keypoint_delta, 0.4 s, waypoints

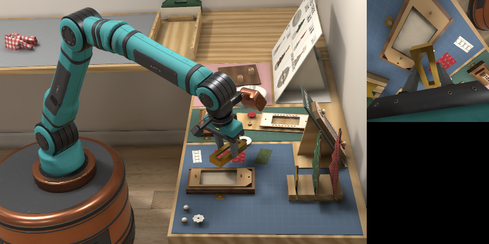R 48 985 1405, 10 98 16, -72 -4 70, 43. Camera 1862, -4 53 85, 100 8 0

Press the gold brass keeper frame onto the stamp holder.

R484499661478500538469497486
